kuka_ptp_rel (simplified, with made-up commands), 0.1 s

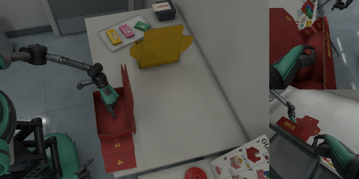R joints -42 26 6 112 -4 41 24, 344 -239 766, 81 34 -48, 44 19 88, 0, tips 32 78 94, 29 109 122, 5 40 64, -10 37 59, -22 38 55. L joints 52 32 -53 91 72 -62 -33, 517 33 787, 2 -5 -100, -30 95 -5, 0, tips 33 -78 95, 29 -110 121, 6 -40 64, -10 -37 58, -22 -38 55. Torso joints 219. Base. Camera 450 -546 1842, 18 51 -84, 94 -33 0

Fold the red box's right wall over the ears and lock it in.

; hold
